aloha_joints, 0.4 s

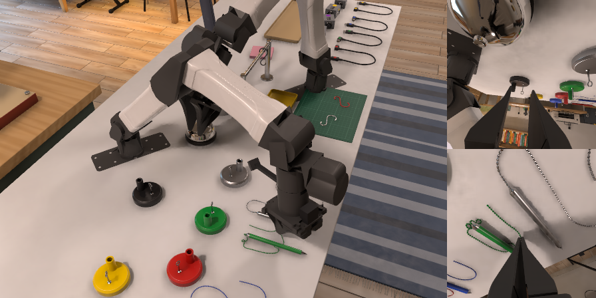R joints 23 45 64 62 92 13, 475 -116 21, 16 2 -99, -17 99 0, 2. L joints 78 15 103 20 96 6, 166 -155 88, 23 -64 -73, 94 34 0, 30. Camera 905 -460 714, -67 34 -66, 47 88 -3
[1.368, 0.268, 1.792, 0.342, 1.667, 0.102, 0.40, 0.409, 0.788, 1.110, 1.090, 1.611, 0.234, 0.03]

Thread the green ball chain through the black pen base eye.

[1.368, 0.268, 1.792, 0.342, 1.667, 0.102, 0.40, 0.408, 0.659, 1.117, 1.140, 1.631, 0.243, 0.03]
